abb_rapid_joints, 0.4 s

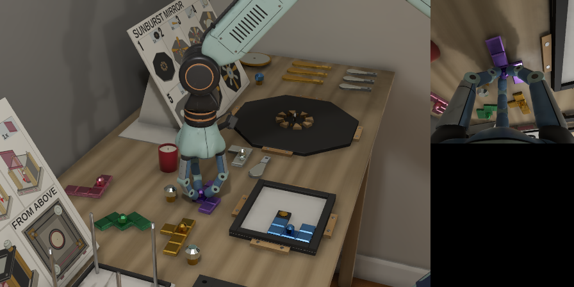R joints 1 39 90 0 41 -110, 531 -6 25, 1 0 -100, -33 94 -1, 13, tips 0 -11 147, 14 9 147, -14 8 147. Torso joints 249. Base. Camera 484 994 671, 2 -88 -48, -100 -2 1
MoveAbsJ [0.5,39.4,90.4,-0.2,40.7,-109.9], vmax, fine, tool0;
g_MoveTo 12.7;
Set_thumb [0.0,-10.7,147.4];
Set_index [14.0,8.6,147.4];
Set_middle [-13.7,8.1,147.2];
Set_torso [248.6];
Set_base [0.0,0.0,0.0];

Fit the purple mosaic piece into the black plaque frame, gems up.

MoveAbsJ [0.5,39.0,90.5,-0.2,41.0,-109.9], vmax, fine, tool0;
g_MoveTo 0.0;
Set_thumb [0.0,-1.5,143.0];
Set_index [4.9,3.4,141.1];
Set_middle [-1.6,0.9,141.0];
